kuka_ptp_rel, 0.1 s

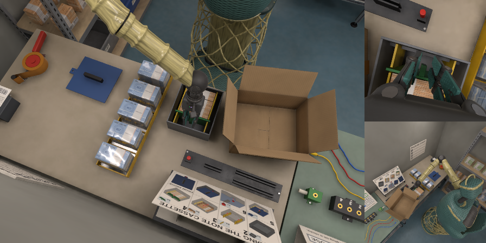R joints 107 19 50 114 70 53 100, 675 21 109, 31 3 -95, 4 -100 -1, 26. Torso joints 793. Base. Camera 1053 153 1207, -31 -14 -94, -37 93 -2

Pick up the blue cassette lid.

PTP_REL {A1 1.06, A2 0.33, A3 0.44, A4 0.54, A5 1.21, A6 0.35, A7 -0.59}
